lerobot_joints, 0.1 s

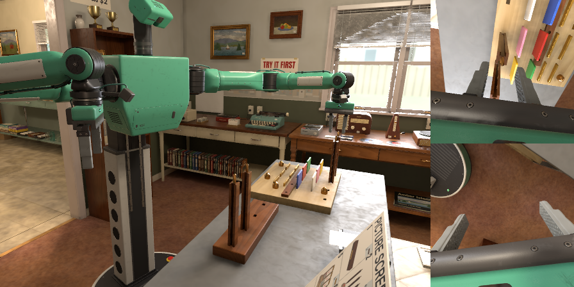R joints 103 81 -93 123 -83 97 -12, 436 -410 321, 0 0 -100, 82 -58 0, 110. L joints 88 64 -84 72 88 -93 -65, 638 562 269, 0 0 -100, -96 -27 0, 40. Torso joints 724. Base. Camera 1106 -704 527, -66 71 -25, 73 68 1
{"right_j1.pos": 103.2, "right_j2.pos": 81.4, "right_j3.pos": -93.1, "right_j4.pos": 123.3, "right_j5.pos": -82.9, "right_j6.pos": 97.2, "right_j7.pos": -12.4, "right_grip.pos": 100, "left_j1.pos": 87.5, "left_j2.pos": 63.6, "left_j3.pos": -83.7, "left_j4.pos": 72.5, "left_j5.pos": 87.9, "left_j6.pos": -93.2, "left_j7.pos": -65.4, "left_grip.pos": 37, "t1.pos": 723.6, "forward.pos": 0.0, "left.pos": 0.0, "turn_left.pos": 0.0}

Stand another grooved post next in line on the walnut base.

{"right_j1.pos": 103.2, "right_j2.pos": 81.4, "right_j3.pos": -93.1, "right_j4.pos": 123.3, "right_j5.pos": -82.9, "right_j6.pos": 97.2, "right_j7.pos": -12.4, "right_grip.pos": 100, "left_j1.pos": 85.8, "left_j2.pos": 63.5, "left_j3.pos": -83.8, "left_j4.pos": 72.4, "left_j5.pos": 87.7, "left_j6.pos": -91.4, "left_j7.pos": -65.3, "left_grip.pos": 37, "t1.pos": 723.5, "forward.pos": 0.0, "left.pos": 0.0, "turn_left.pos": 0.0}
